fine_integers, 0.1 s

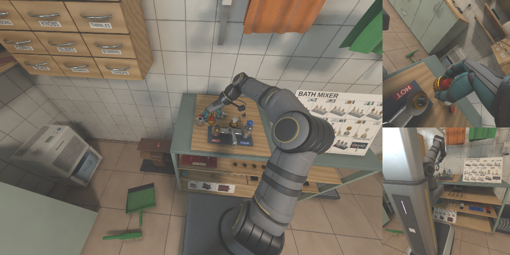R 487 109 900, 0 -1 -100, -19 98 -1, 34, tips 12 15 104, 18 62 105, 3 62 105. Base. Camera 16 166 1405, 63 6 -77, 9 -100 0
48750,10943,90013,2935,-31229,97,3442,1216,1529,10435,1838,6216,10520,335,6247,10536,0,0,0

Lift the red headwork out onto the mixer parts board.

48731,14597,85712,-2167,-31326,-56,1944,1394,3893,9835,1761,4728,10129,368,5441,10325,6,7,2
